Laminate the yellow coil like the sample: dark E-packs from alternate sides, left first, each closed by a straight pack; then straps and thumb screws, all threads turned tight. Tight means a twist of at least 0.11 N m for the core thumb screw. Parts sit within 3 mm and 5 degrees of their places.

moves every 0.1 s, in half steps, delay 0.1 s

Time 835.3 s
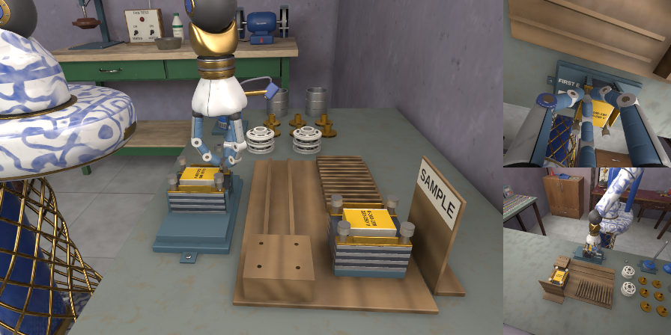C528 R484561384500600500449501414012t500486646i512507645m488507646e448441430

R500500500499616502500
R500500500500618500500
R498500499500620500500e507530538
R498500499501618503500
R499500502501616503500
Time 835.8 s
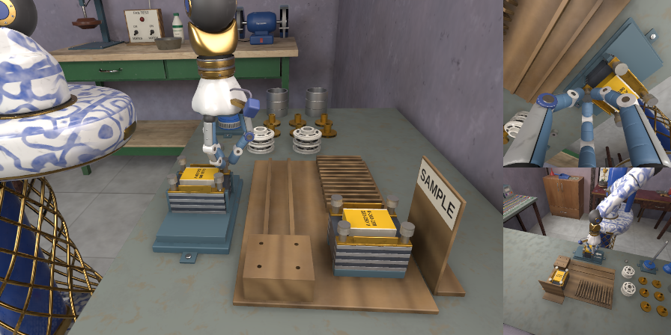C528 R484561384501600500400501509012t500487647i512507646m488507646e451449440

R500500500500612500500t500503498i498499499m503497498e505530529
R500500500500588500500t500501500i499500500m501499500
R500500500502560501500t500499500i501500500m499500500
R498500499502532501500t500499500i501501500m498501500
Rt500498500i501501500m498501500
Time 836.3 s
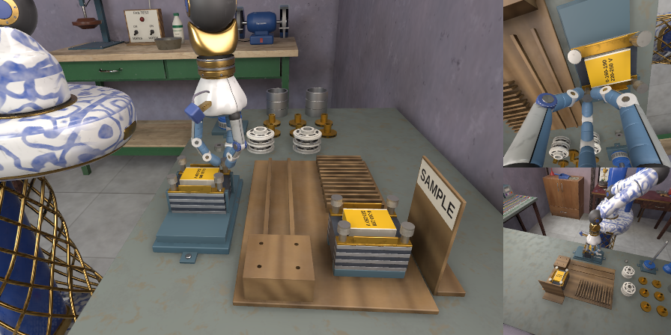C528 R484561384501600501438500579014t500486647i513507646m487508646e452454444

Rt500497500i502502500m498501500
Rt500496500i502502500m497501500
Rt500496500m498501500
Ri502501500
R500498500t500495500i505502501m496502501
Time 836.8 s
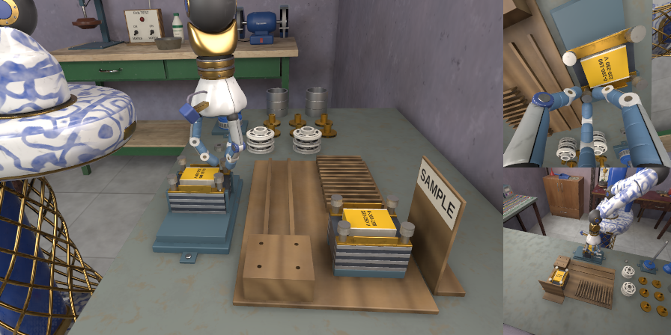C528 R484561384501600501440500580021t500481647i515509646m484509646e452454444

hold
hold
Ri502501500m498501500
hold
R500496500
R500486500500496500500
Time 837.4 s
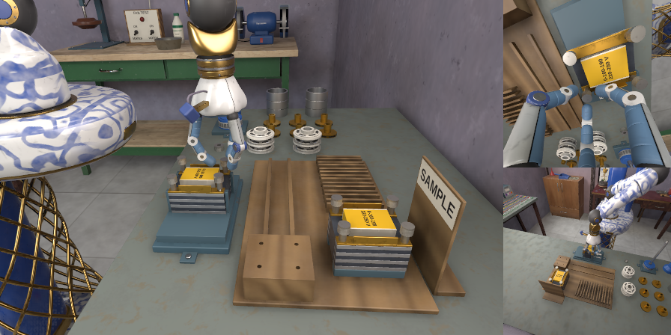C528 R484561384501600501440500580030t500476647i520511647m480511647e451454444

R497472501500486500500
R490454501498458499500
R485446502498430499500e463452496
R483458501500408500500e467452484
R487478502500396500500
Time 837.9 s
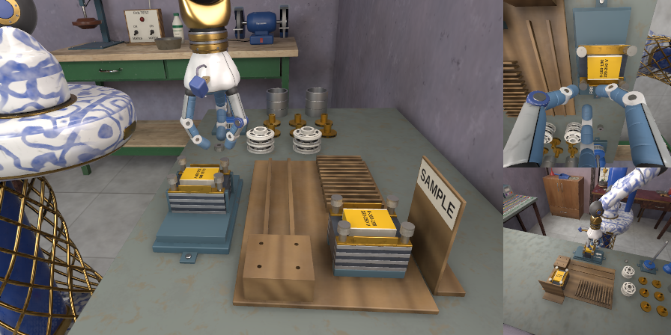C528 R481550384501600500409501541031t500476647i520512647m480511647e444444443

R489492498500392500500
R490498501500392500500
R490498501498392499500
R490498501499390497500
R490500501501390498500
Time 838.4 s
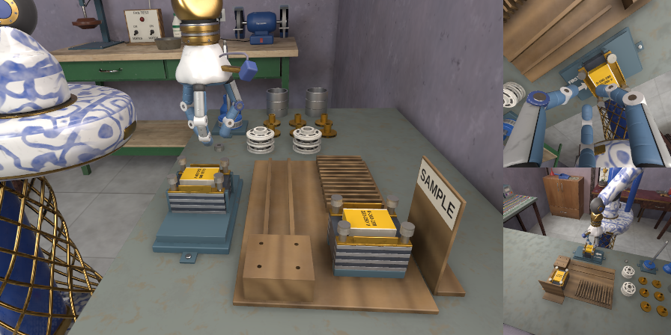C528 R478549384501600500419501441031t500476647i520512647m480511647e438433431

R490500501500390500500
R490498501500392500500e482478465
R490498501501390498500e482480465
R490500501501390498500
R490500501498390499500
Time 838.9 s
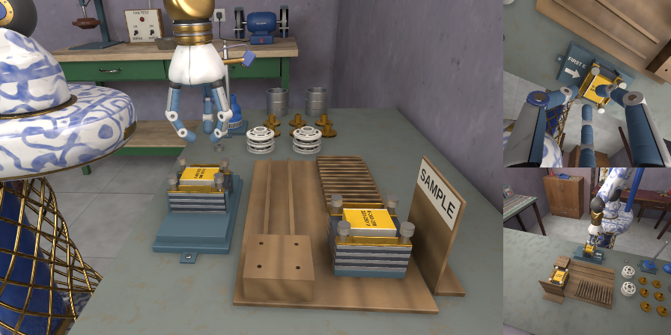C528 R476549385500600501500501400031t500476647i520512647m480511647e434428423

R490498501498392499500
R490498501500392500500
R491500499500392500500
R490500501501390498500
R490498501501388498500
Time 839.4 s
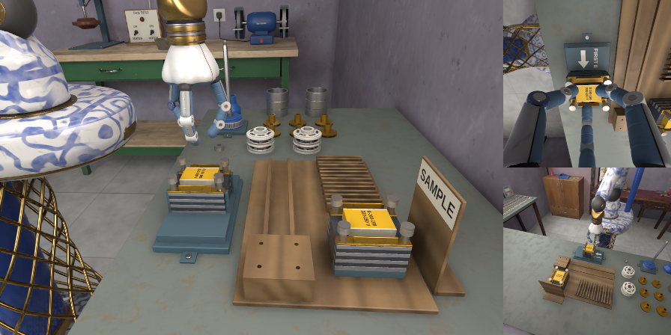C528 R473549385500600500587500450031t500476647i520512647m480511647e429423413

R490498501500390500500
R490500501500390500500
R490500501500390500500
R490500501500390500500
R490500501501392498500e491496488
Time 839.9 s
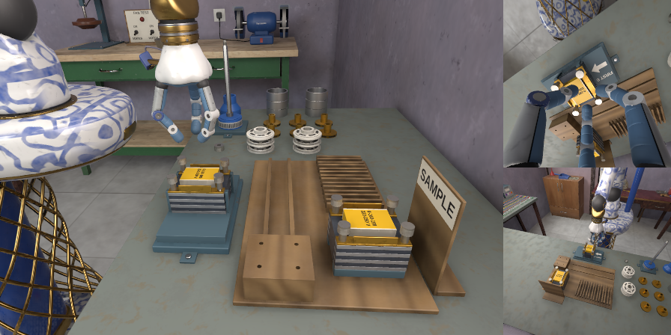C528 R470549385500600500580500560031t500476647i520512647m480511647e425421404

R490500501501390498500e490496486
R490498501498390499500e489496484
R491498499498390499500
R490502501500392500500
R487514502500392500500
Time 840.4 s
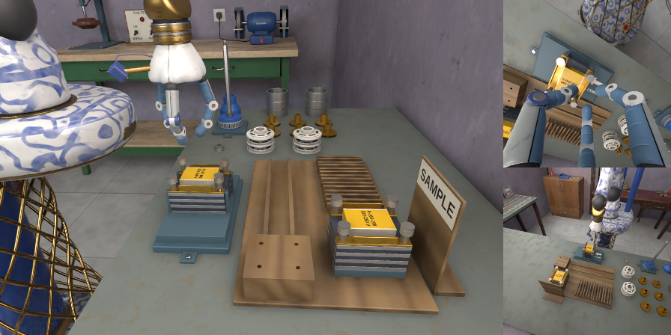C528 R468549385500600500498500600031t500476647i520512647m480511647e423420401

R486526500501398498500
R486532500501420498500
R488532500500446500500
R494520501500472500500
hold
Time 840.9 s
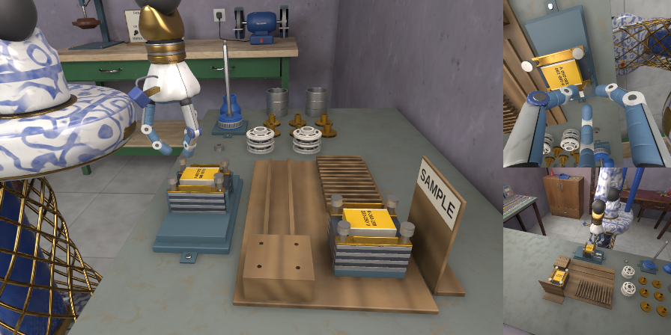C528 R464556386500600501431499572031t500476647i520512647m480511647e426422395

hold
hold
hold
R498506499t500502500i498499500m501499500
R498514499t500505498i494497498m505497498
R500518500t500503500i498499500m502499500
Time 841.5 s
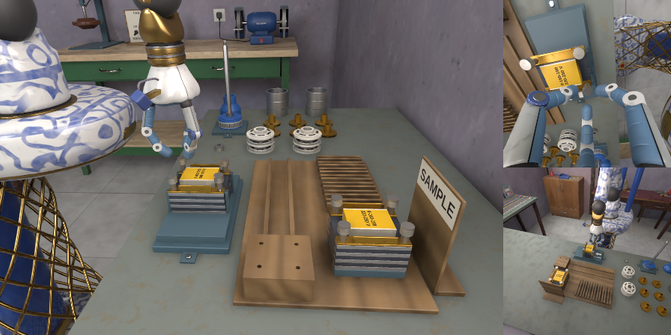C528 R464557386500600501430500572030t500477647i520512647m480511647e427422394

R500518500t500502499i497499499m503499499
R500514500t500503499i496498498m504498498
R498510499t500503501i497498501m503499501
R500504500t500503501m502499501
Rt500503501i499499502m501499502
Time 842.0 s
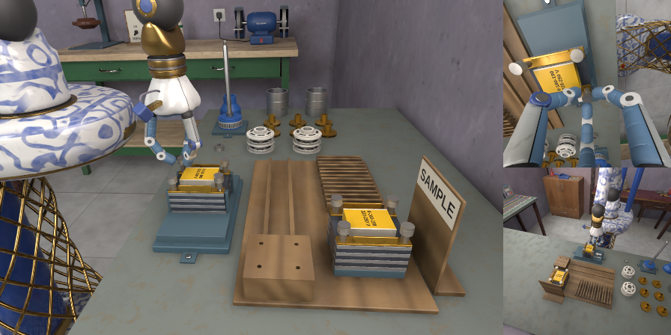C528 R464561386500600501430500572019t500482646i515509646m485509646e431424393

Rt500505500i497498500m503498500
R500500500t500502499i497498498m502499499
R500500500497504501500t500501500i497498500m502499500
R500500500499522502500t500502499i497498499m502499499
R500500500500546500500t500505498i494497497m505497497
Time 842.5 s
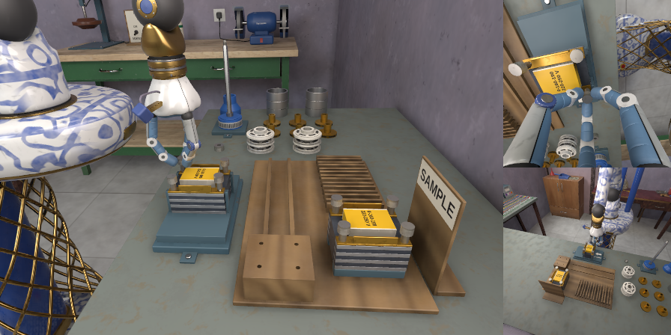C528 R464561386500600500433500574014t500485647i513507647m487508646e431425394

R500500500500576500500
R500500500500598500500
R500498500500610500500m504496498e506500532
R500498500500612500500
R499498502500610500500
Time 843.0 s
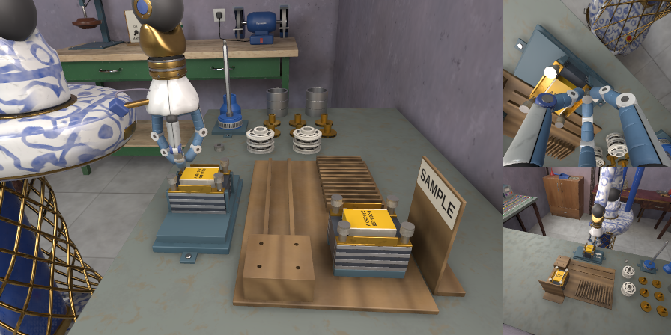C528 R464561386500600500500500600012t500486646i513506646m488508646e432425399

R500498500500610500500
R500500500500610500500
R500500500500610500500e509506534
R500498500502610501500
R499498502502612501500
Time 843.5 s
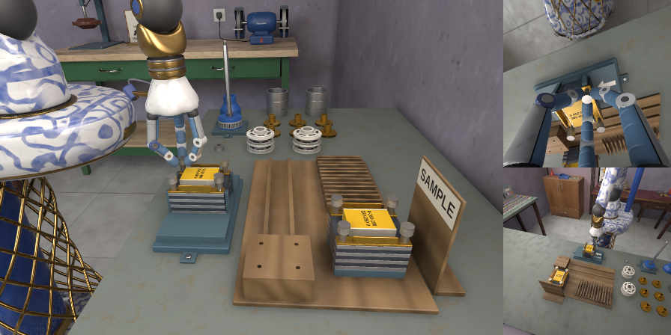C528 R464561386501600500592499540012t500486646i512506646m488507646e435426409

R499500502500610500500
R500500500500610500500
R500498500500608500500e510512541
R500498500500610500500
R500500500500610500500
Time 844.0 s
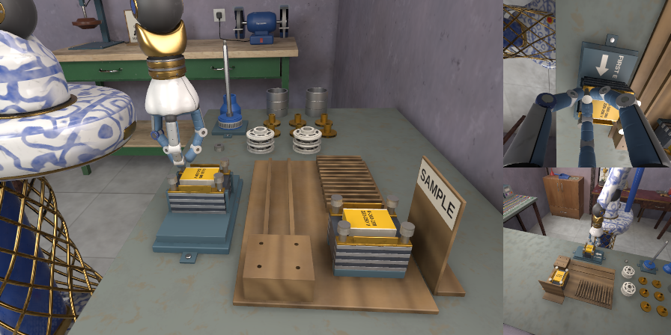C528 R464561386501600499579499439012t500486646i512507646m488507646e437429419

R500500500502608501500
R500498500502610501500e509520546
R500498500500612500500i494499498m503495498
R499500502499612502500
R500500500499612502500
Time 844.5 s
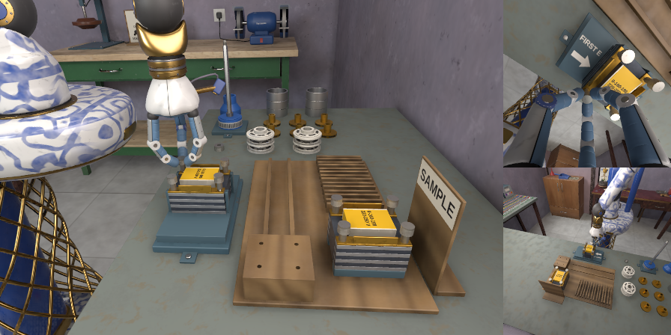C528 R464561386500600499486500401012t500486646i512507646m488507646e440434430

R500500500500610500500
R498500499500612500500e511528540
R498498499500610500500
R499498502500610500500
R499500502500612500500e509530534
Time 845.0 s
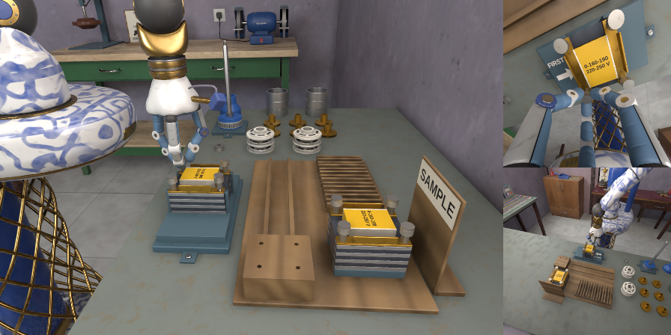C528 R464561385500600499411500454012t500486646i511507646m487506646e442440438

R500500500500610500500i495498498m505497498
R500500500500610500500e510530530
R500500500502608501500t500503499i496498498m504498498
R500500500502588501500t500501499i499499499m501499499
R500498500500560500500t500499500i500501500m499500500
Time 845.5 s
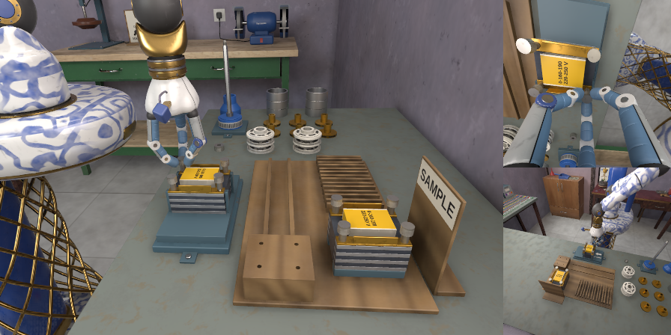C528 R464561386500600500416500554012t500486646i512507647m488506646e445448447

R500498500500530500500t500498500i501501500m498500500e500512512
R500500500500510500500t500498500i501502500m498500500
Rt500498500i502502500m497501500
Rt500497500i503502500m497502500
Rt500497500i503502500
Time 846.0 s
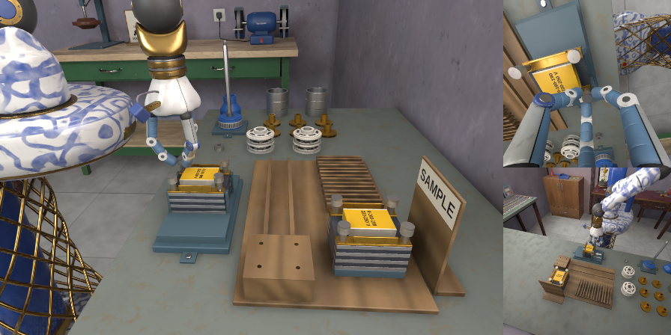C528 R464561386501600500434500575017t500483646i514508647m485507646e445450449

R500500500500496500500
R500500500500478500500m499501500
R500500500500454500500t500499500i501500500m499501500
R498500499500424500500
R498500499500400500500
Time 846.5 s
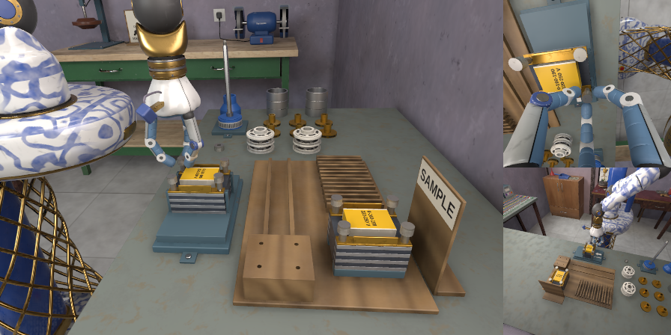C528 R464561386500600500417500556023t500480646i517510647m483509646e445447446

R500500500498392499500e493474477
R500498500498388499500
R500498500500388500500
R500500500500388500500
R500500500500388500500e490476468
